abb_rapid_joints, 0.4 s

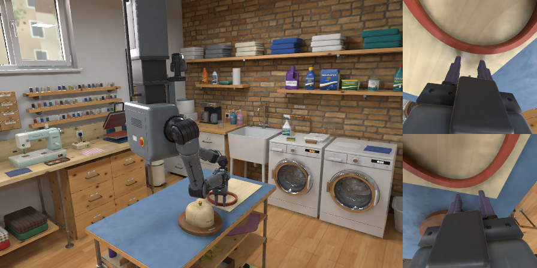R joints 13 -6 -30 72 -16 -85 7, 435 -1 39, 0 0 -100, 63 -77 0, 40. L joints 46 1 -17 22 -31 -64 -100, 610 179 39, 0 0 -100, -65 76 0, 41. Torso joints 587. Base. Camera -586 -1269 903, 56 80 -23, 82 -58 -3
T_ROB_R: MoveAbsJ [12.6,-5.8,-29.9,71.7,-15.8,-85.4,6.7], vmax, fine, tool0;
T_ROB_R: g_MoveTo 40.2;
T_ROB_L: MoveAbsJ [46.4,0.9,-16.9,22.1,-31.0,-63.9,-99.7], vmax, fine, tool0;
T_ROB_L: g_MoveTo 40.9;
Set_torso [587.0];
Set_base [0.0,0.0,0.0];

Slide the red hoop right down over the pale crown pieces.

T_ROB_R: MoveAbsJ [15.4,-7.0,-31.2,65.1,-14.6,-81.7,6.9], vmax, fine, tool0;
T_ROB_L: MoveAbsJ [45.4,0.1,-18.4,21.2,-29.1,-62.0,-99.9], vmax, fine, tool0;
Set_base [-0.1,0.0,0.0];
